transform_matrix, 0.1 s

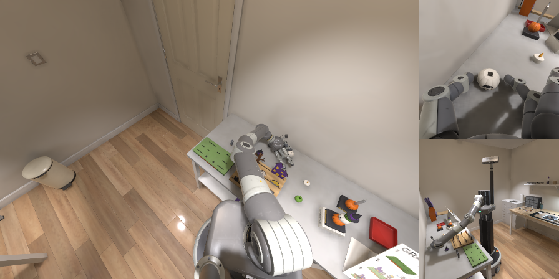R 680 -257 24, -17 -87 -46, -98 12 14, 66, tips 0 -46 176, 30 125 157, 0 43 178, -30 122 159. Base. Camera 10 175 961, 56 14 -81, 25 -97 0
matrix: 0.066 -0.983 -0.173 0.680 -0.476 0.122 -0.871 -0.257 0.877 0.139 -0.459 0.024; gripper: 0.066; thumb: 0.000 -0.046 0.176; index: 0.030 0.125 0.157; middle: 0.000 0.043 0.178; ring: -0.030 0.122 0.159
base: 0.000 0.000 0.000

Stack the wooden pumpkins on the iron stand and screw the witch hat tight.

matrix: 0.072 -0.982 -0.174 0.680 -0.481 0.119 -0.869 -0.256 0.874 0.146 -0.464 0.022; gripper: 0.051; thumb: 0.000 -0.036 0.176; middle: 0.000 0.033 0.178; ring: -0.030 0.125 0.157
base: 0.000 0.000 -0.001
